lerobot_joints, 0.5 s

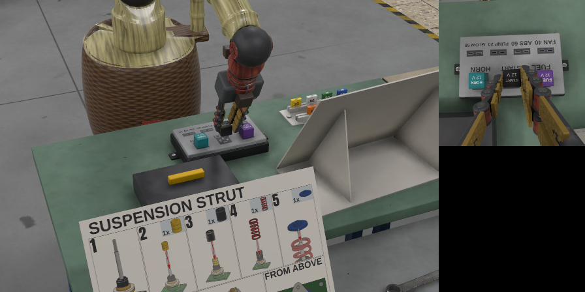R joints -11 38 15 66 1 88 3, 621 125 915, -45 -7 -89, -14 99 0, 27. Torso joints 120. Camera 1930 -206 1745, -81 19 -55, 23 97 0
{"j1.pos": -11.3, "j2.pos": 37.7, "j3.pos": 15.1, "j4.pos": 66.0, "j5.pos": 1.4, "j6.pos": 87.7, "j7.pos": 2.6, "grip.pos": 20, "t1.pos": 120.1}

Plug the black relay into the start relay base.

{"j1.pos": -11.2, "j2.pos": 38.9, "j3.pos": 15.3, "j4.pos": 65.4, "j5.pos": 1.3, "j6.pos": 87.7, "j7.pos": 2.5, "grip.pos": 0, "t1.pos": 120.1}
